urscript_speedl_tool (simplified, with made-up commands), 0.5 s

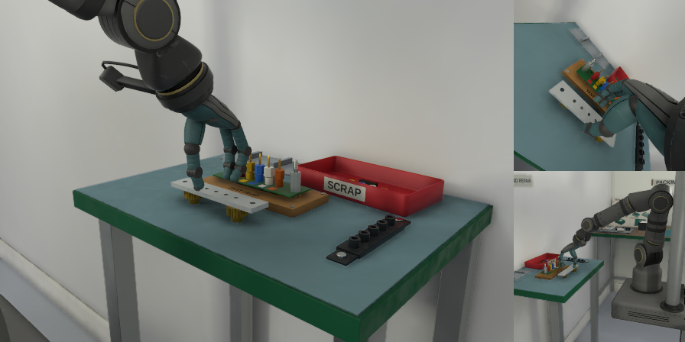R -52 160 543, 0 100 0, 68 0 74, 41, tips 13 12 104, 20 66 105, 5 66 105. Base. Camera 206, 0 27 96, 100 0 0

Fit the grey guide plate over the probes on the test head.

speedl(in_tool([0.001, 0.001, 0.026, 0.00, 0.00, 0.00]), a=5)
rq_move(123)
set_thumb([0.000, 0.000, 0.000])
set_index([0.000, 0.000, 0.000])
set_middle([0.000, 0.000, 0.000])
set_base([0.000, 0.000, 0.000])
